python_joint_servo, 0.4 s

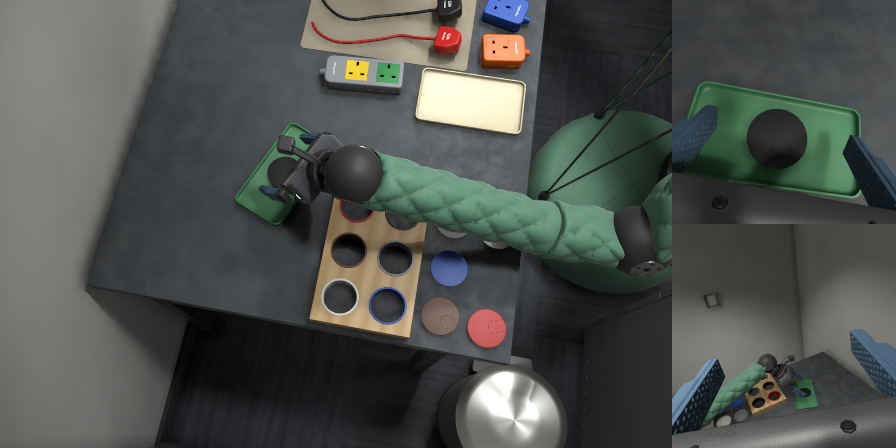R joints 41 43 -22 136 -93 47 -10, 604 -77 1362, 31 95 -7, 95 -30 11, 110. L joints 9 18 11 100 35 -71 154, 802 444 820, 66 -22 -72, -31 -95 0, 110. Torso joints 774. Camera 561 821 1792, 12 -29 -95, -96 -29 -3
right.servo_j([0.718, 0.756, -0.384, 2.366, -1.615, 0.823, -0.168])
right.gripper.move(0.110)
left.servo_j([0.157, 0.306, 0.196, 1.745, 0.616, -1.247, 2.693])
left.gripper.move(0.110)
torso.move(0.774)

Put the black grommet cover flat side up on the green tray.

right.servo_j([0.718, 0.755, -0.384, 2.365, -1.614, 0.822, -0.170])
left.servo_j([0.131, 0.315, 0.267, 1.897, 0.635, -1.387, 2.723])
